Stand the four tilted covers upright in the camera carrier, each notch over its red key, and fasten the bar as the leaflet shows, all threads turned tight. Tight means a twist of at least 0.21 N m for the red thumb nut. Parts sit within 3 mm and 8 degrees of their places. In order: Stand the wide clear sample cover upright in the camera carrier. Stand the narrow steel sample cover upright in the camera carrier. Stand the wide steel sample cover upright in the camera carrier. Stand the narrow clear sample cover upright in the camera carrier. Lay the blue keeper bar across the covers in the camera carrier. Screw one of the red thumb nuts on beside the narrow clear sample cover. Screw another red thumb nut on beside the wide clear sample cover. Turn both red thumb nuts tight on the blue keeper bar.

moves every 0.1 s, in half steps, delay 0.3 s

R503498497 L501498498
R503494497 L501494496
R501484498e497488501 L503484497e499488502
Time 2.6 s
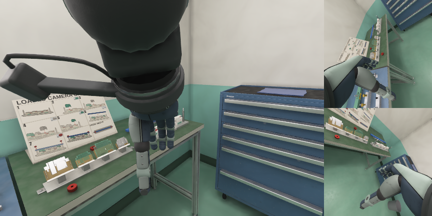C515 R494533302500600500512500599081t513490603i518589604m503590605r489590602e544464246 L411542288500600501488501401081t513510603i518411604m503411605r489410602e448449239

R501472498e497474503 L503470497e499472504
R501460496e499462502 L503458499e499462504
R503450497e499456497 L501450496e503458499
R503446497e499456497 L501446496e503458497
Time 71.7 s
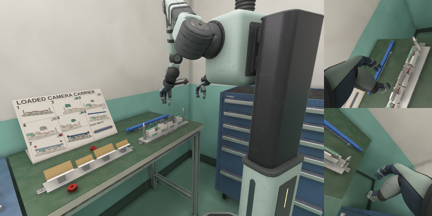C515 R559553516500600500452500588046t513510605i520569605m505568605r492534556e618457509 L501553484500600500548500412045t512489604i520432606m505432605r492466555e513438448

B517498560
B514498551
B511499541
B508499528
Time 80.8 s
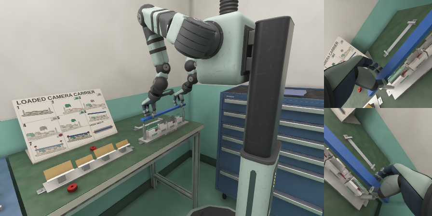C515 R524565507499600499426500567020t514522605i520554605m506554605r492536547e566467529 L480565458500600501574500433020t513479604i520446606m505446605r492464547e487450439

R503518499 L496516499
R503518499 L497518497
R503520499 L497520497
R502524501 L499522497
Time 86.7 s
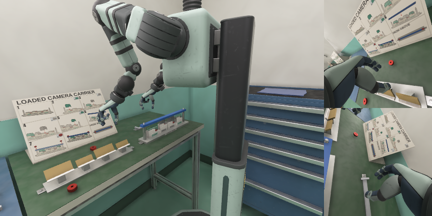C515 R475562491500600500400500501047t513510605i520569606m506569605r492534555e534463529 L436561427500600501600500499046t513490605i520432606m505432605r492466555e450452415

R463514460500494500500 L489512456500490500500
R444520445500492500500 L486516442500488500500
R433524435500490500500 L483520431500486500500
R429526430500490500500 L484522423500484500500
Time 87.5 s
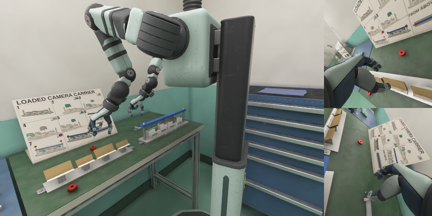C515 R457569474500600500400500493047t513510605i520569606m506569605r492534555e510467519 L431567409500600500599500513046t513490605i520432606m505432605r492466555e444457412

R430526432500490500500 L483510420500482500500
R430526432499488502500 L482510422499482502500
R430526432499490502500 L485514425500482500500
R430526432500490500500 L486524430500484500500
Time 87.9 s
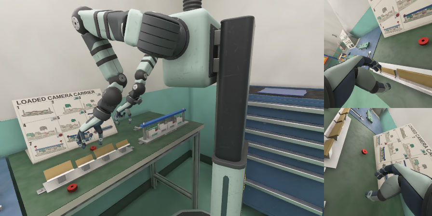C515 R442575459501600500401501485047t513510605i520569606m506569605r492534555e494474506 L427571391500600500596500526046t513490605i520432606m505432605r492466555e436461403

R430524432500490500500 L486534436500486500500
R431524435501490503500e472552425 L489540444500488500500
R436524438499490502500 L491542451500488500500
R449520451499492502500 L494540462499490502500
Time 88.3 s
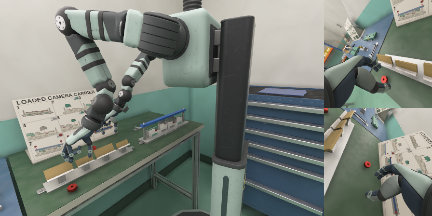C515 R426581444501600500403501477047t513510605i520569606m506569605r492534555e484482490 L423575375500600500592500539046t513490605i520432606m505432605r492466555e429465392

R463512466499494502500 L496530473499494502500
R482504484 L500514487
hold
hold
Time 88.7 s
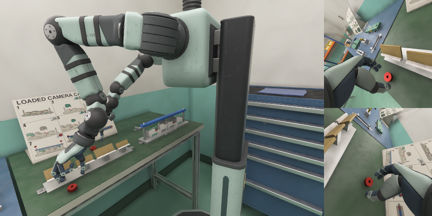C515 R412586431500600500405500470047t513510605i520569606m506569605r492534555e479491475 L421585365500600500589500546046t513490605i520432606m505432605r492466555e425473383

L504498501
hold
hold
hold
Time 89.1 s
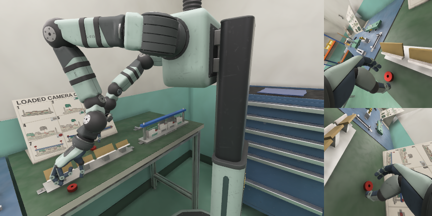C515 R411587430500600500405500470047t513510605i520569606m506569605r492534555e479493471 L420586364500600500589500546046t513490605i520432606m505432605r492466555e425475382

hold
R505498504 L505498504
hold
hold
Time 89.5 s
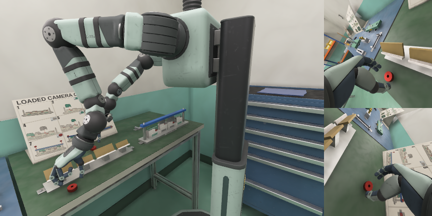C515 R411587430500600500405500470047t513510605i520569606m506569605r492534555e479493471 L420586363500600500589500546046t513490605i520432606m505432605r492466555e425475382

R504498501
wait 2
R501504503 L501504503500498500500
R499512504 L499512502
R499522504502500501500 L498520499498500499500
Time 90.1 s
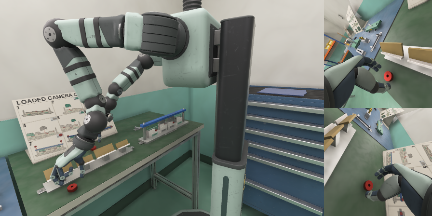C515 R411587430500600500405500470047t513510605i520569606m506569605r492534555e479493472 L421586364500600500589500546046t513490605i520432606m505432605r492466555e425475382

R501528503 L498528499
R502526501 L502528501
R501520503 L504520501
R503512503 L502510501
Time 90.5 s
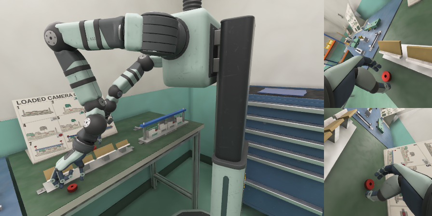C515 R411590431500600501405500470047t513510605i520569606m506569605r492534555e479496470 L420589364500600499588500547046t513490605i520432606m505432605r492466555e425478382

hold
hold
hold
hold
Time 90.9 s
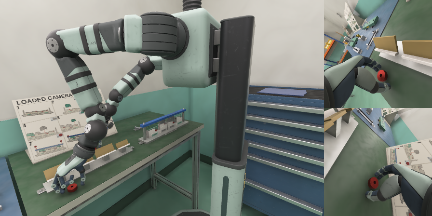C515 R410594432500600501405500470047t513510605i520569606m506569605r492534555e480500468 L420594364500600500588500547046t513490605i520432606m505432605r492466555e425482383

Rt500503500i500498500m500497500 Lt500497500i500502500m500503500
Rt500505500i500495500m500495500 L504500501t500495500i500505500m500505500
Rm500495500 Lm500505500
Rt500505500i500495500m500495500 Lt500495500i500505500m500505500
Rt500504500i500494500m500495500 Lt500496500i500506500m500505500
R503498499t500505500i500494500m500494500 Lt500496500i500506500m500505500
Rt500505500i500494500m500494500 Lt500496500i500506500m500505500
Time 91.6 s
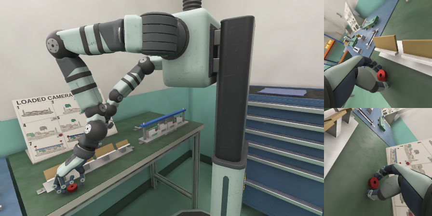C515 R410594432500600501405500470039t513513605i520565606m506564605r492534555e480500468 L420594364500600499588500547038t513486605i520436606m505436605r492466555e425483383

Rt500505500i500493500m500494500 Lt500495500i500507500m500505500
Rt500505500i500493500m500494500 Lt500495500i500507500m500505500
Rt500505499i499497499m500498499 Lt500498499i500502499m500501499
R504498501t500509497i499497498m499498498r500500498 Lt500493498i499503498m500502498r500500499
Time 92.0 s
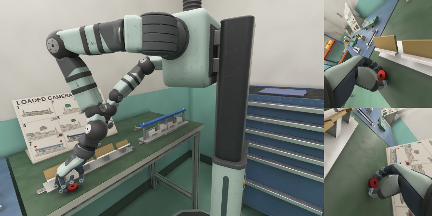C515 R410594431500600501405500470027t513518605i520558606m506558606r492534555e480500468 L420594364500600499588500547028t513482605i520442606m505442605r492466555e425483383

Rt501510497 Lt500491498m500502498r500500497
Rt501511498i499494499m500495499r500500497 Li499504499m500503499
Rt501509499
Li500505499r500500498
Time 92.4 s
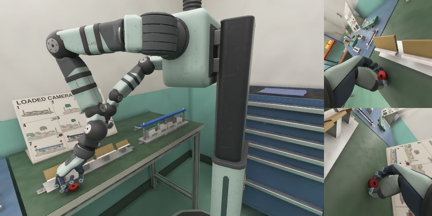C515 R410594431500600501405500470025t513519605i520556606m505556605r492534555e480500468 L420594364500600499588500547025t513482605i520445606m505443605r492466555e425483383

Rm500495498r500500498 Lt501493499m500504499r500500498
hold
R504494501 L502492501500498500500r500500498
R504480501t501510498r500501498 L502480501
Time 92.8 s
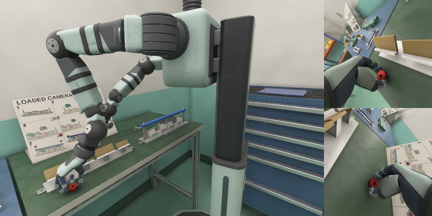C515 R410594431500600501405500470024t512519605i520556606m506556606r492534552e480500468 L420594364500600499588500547024t512480604i520444605m506443605r492466552e425483383

R506464506500494500500 L503466505500496500500
R519452519500482500500 L506452513500486500500t501492498r500499499
R533448534500466500500 L508442526500472500500
R546452551498450499500 L510440539499456502500
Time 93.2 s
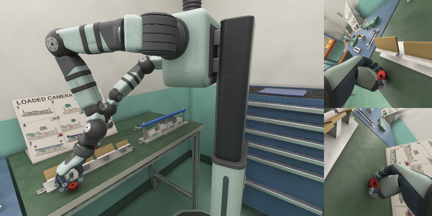C515 R410593431500600501405500470024t512519605i520555606m505555605r492534550e479498469 L420592364500600500588500547024t513481605i520445605m506444605r492466550e425481383

R555456563497438501500e524452580 L511442548497444501500
R558456566499434502500 L513442551497438501500e516450520
R559458564500432500500 L513442551500436500500
R559458562500430500500 L513444551500436500500
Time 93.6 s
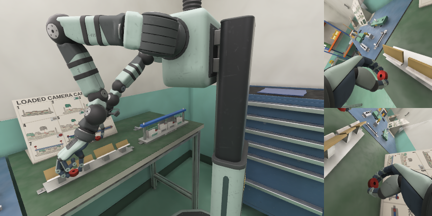C515 R416583438500600501415500448024t512519605i520555606m505555605r492535549e480486481 L421581369500600500577500564024t513481604i520445605m506444605r492465549e427470386

R559458562500432500500 L513444551498438499500
R560460567501432498500 L514444551498438499500
R560460567501432498500 L514446553500436500500
R558458566500432500500 L514454551500436500500
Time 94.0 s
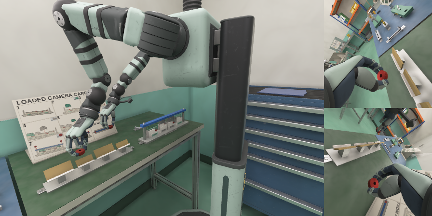C515 R428574452499600500451499413024t512519605i520555606m505555605r492535549e486475494 L423568380500600500538500592024t513481604i520445605m506444605r492465549e430459390

R558458566500432500500 L513462551498438499500
R558458566501430498500 L513472551498438499500
R559460564501430498500 L514478551500438500500
R559460564501432498500 L514482551500438500500e499510508
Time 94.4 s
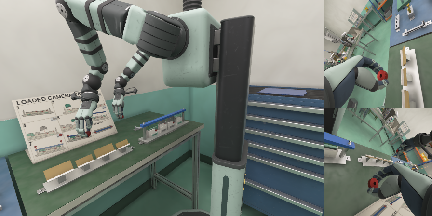C515 R441565466499600500499500400024t512519605i520555606m505555605r492535549e489467498 L425557392500600501491499600024t513481604i520445605m506444605r492465549e433453390

R559458564501432498500 L513480551500438500500e498510506
R561458565501432498500t502510498r500501499 L513480551500438500500e492516497
R562464559502432501500 L513482549500438500500
R571472547502432501500 L514482547500438500500t502492499r500499499
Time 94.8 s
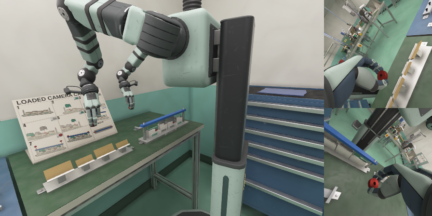C515 R453556481499600499548500412024t512519605i520555606m505555605r492535549e490459495 L427552403500600500446500584024t513481604i520445605m506444605r492465549e433454392

R575478536501438498500 L513482544500442500500
R571486522501448498500e488476424 L511486537500452500500
R558494511501464498500 L508490526500466500500
R532498505501482498500 L506494515
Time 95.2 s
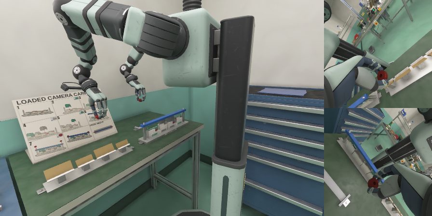C515 R467548493499600499585501447024t513519605i520556606m505555605r492536548e489449484 L430547415500600500414500550024t513481604i520445605m506444605r492465549e430457388

R509500503 L504498506500496500500
hold
hold
hold
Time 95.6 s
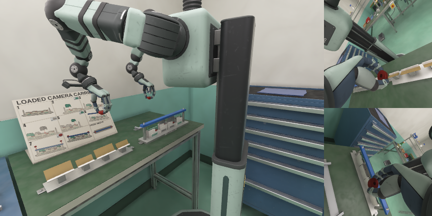C515 R478546496500600499596500472024t513519605i520556606m505555605r492536548e487445471 L431545420501600500403501526024t514481605i520445605m506444605r492464548e428460384

hold
R504500495 L504500495
L504500495
R501500496
